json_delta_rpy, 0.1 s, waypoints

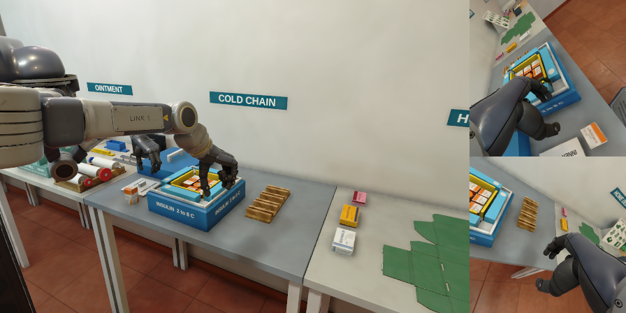R 383 -390 252, 0 0 -100, 100 1 0, 47, tips 15 16 124, 23 78 125, 7 78 125, -10 40 66, -21 39 59. L 400 81 147, -7 -1 -100, -39 92 2, 49, tips 15 -15 124, 24 -78 125, 6 -79 126, -10 -42 64, -21 -39 59. Base. Camera -9 -896 589, 62 69 -36, 74 -67 0

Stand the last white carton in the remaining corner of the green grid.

{"right": {"position": {"x": -0.3, "y": 0.2, "z": 0.2}, "rotation": {"roll": -0.1, "pitch": 0.0, "yaw": 0.9}, "thumb": {"thumb_x": 0.1, "thumb_y": -0.2, "thumb_z": 0.0}, "index": {"index_x": 0.0, "index_y": 0.2, "index_z": 0.0}, "middle": {"middle_x": 0.0, "middle_y": 0.1, "middle_z": 0.0}, "ring": {"ring_x": -0.1, "ring_y": -0.1, "ring_z": 0.0}, "little": {"little_x": 0.3, "little_y": 0.2, "little_z": -0.9}}, "left": {"position": {"x": -58.2, "y": 36.7, "z": -16.2}, "rotation": {"roll": -3.1, "pitch": 4.7, "yaw": 2.1}, "grip": 0.52, "thumb": {"thumb_x": 0.1, "thumb_y": 0.2, "thumb_z": 0.0}, "index": {"index_x": 0.0, "index_y": -0.7, "index_z": 0.0}, "middle": {"middle_x": 0.0, "middle_y": -1.0, "middle_z": 0.0}, "little": {"little_x": 0.2, "little_y": 0.0, "little_z": 0.3}}, "base": {"forward": 0.6, "left": -0.4, "turn_left": 0.0}}
